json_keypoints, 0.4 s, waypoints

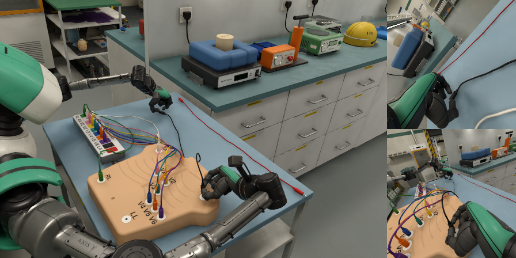R 502 -300 925, -57 48 -67, 65 76 0, 1, tips 17 36 107, 18 58 108, 7 45 63, -10 43 56, -22 42 51. L 682 235 860, 1 22 -98, -100 -3 -2, 5, tips 17 -32 106, 18 -62 108, 6 -43 74, -10 -40 66, -21 -39 59. Base. Camera 95 -792 1523, 51 68 -53, 82 -57 5
{"right": {"points": [569.7, -358.1, 1004.5, 494.8, -307.9, 924.6, 508.3, -292.0, 924.7], "thumb": [17.0, 35.7, 106.5], "index": [18.3, 58.4, 107.9], "middle": [6.7, 44.8, 62.7], "ring": [-10.0, 42.8, 55.8], "little": [-21.8, 41.9, 51.0]}, "left": {"points": [680.8, 208.4, 977.5, 669.5, 234.3, 860.2, 694.5, 235.0, 860.6], "thumb": [17.5, -32.4, 105.9], "index": [18.1, -62.0, 107.9], "middle": [5.9, -43.0, 73.9], "ring": [-9.7, -40.4, 65.8], "little": [-21.0, -39.4, 59.2]}, "base": [0.0, 0.0, 0.000]}

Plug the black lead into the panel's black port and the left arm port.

{"right": {"points": [570.1, -358.2, 1000.9, 495.6, -307.7, 921.0, 508.5, -292.4, 921.1], "thumb": [17.5, 41.5, 104.0], "index": [19.3, 52.3, 104.7], "middle": [6.8, 44.6, 62.5], "ring": [-10.2, 43.1, 55.6], "little": [-21.4, 41.9, 50.9]}, "left": {"points": [680.2, 186.6, 979.0, 669.4, 238.7, 870.7, 694.3, 238.9, 871.2], "thumb": [17.6, -32.5, 105.9], "index": [18.1, -62.0, 107.6], "middle": [5.8, -43.2, 73.9], "ring": [-9.8, -40.5, 65.3], "little": [-20.7, -39.5, 59.4]}, "base": [-0.1, 0.1, 0.000]}
